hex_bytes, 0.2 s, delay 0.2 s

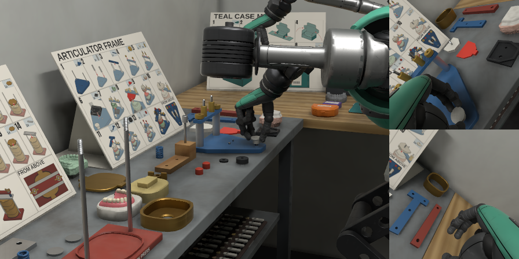R 168 304 1882, 0 100 1, -92 -1 39, 30, tips 15 24 124, 24 69 125, 6 70 125, -10 40 66, -22 39 59. L 147 438 1518, 0 100 1, 72 0 -70, 21, tips 14 -27 124, 24 -64 125, 6 -64 125, -10 -43 55, -22 -42 51. Base. Camera 479, 0 27 96, 100 1 0

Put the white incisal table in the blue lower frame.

800800800800800800AD780080080080080080080080080080080080080080080080280181B800800800EEB800800800800800800800800800800800800800800800800800800
